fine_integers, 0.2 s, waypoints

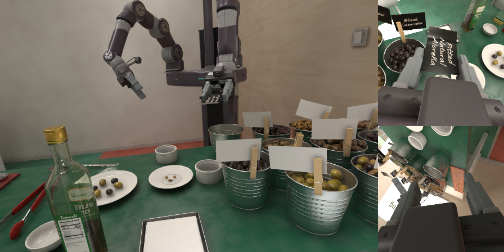R 457 -46 270, -2 73 -68, -61 -55 -57, 72. L 502 361 271, 87 24 -43, 24 -97 -6, 56. Camera 1052 690 376, -75 -60 -29, -61 79 -7
45678,-4569,27046,-22264,7424,3561,7249,50151,36050,27120,-25018,-2570,-15614,5576

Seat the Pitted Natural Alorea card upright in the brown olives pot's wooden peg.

45655,-4576,27058,-22281,7419,3571,7249,50859,39418,27807,-22748,-9353,-17711,5436
